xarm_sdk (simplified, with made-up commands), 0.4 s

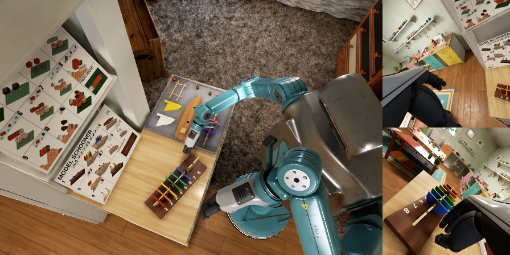R 415 -310 119, 10 7 -99, 80 59 12, 13, tips 15 33 125, 21 61 125, 4 61 125. L 448 71 670, 0 0 -100, -100 0 0, 96, tips 15 12 123, 21 -106 124, 4 -106 125. Base. Camera 568 146 1273, -15 -44 -88, -95 33 0
right.set_servo_cartesian([415.3, -309.7, 119.4, 172.9, 0.3, 126.6])
right.set_gripper_position(116)
right.move_thumb(15.0, 32.6, 124.5)
right.move_index(21.0, 60.6, 125.0)
right.move_middle(3.8, 60.9, 125.1)
left.set_servo_cartesian([448.2, 70.9, 669.8, 179.8, -0.1, -90.0])
left.set_gripper_position(850)
left.move_thumb(15.2, 12.0, 123.1)
left.move_index(21.2, -105.7, 124.2)
left.move_middle(4.1, -106.2, 125.3)
base.move(0.0, 0.0, 0.0)

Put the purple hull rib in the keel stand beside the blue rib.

right.set_servo_cartesian([339.3, -378.3, 116.5, 172.0, -0.2, 134.1])
right.set_gripper_position(118)
right.move_thumb(15.2, 32.6, 124.6)
right.move_middle(3.8, 61.0, 125.1)
left.set_servo_cartesian([448.0, 70.7, 670.2, 179.8, -0.1, -90.0])
